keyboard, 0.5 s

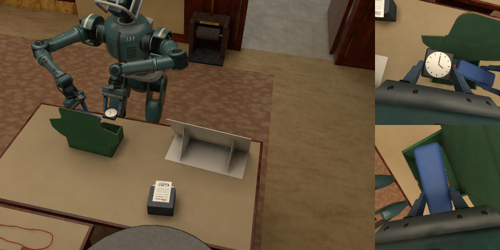R -514 1281 1307, 25 96 -12, -46 1 -89, 56. L -344 1210 1263, -15 87 -48, -96 0 29, 67. Base. Camera 1470, 2 72 70, 100 -2 0

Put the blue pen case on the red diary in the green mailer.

R> d23 f62 s11 q10 x7 L> x6
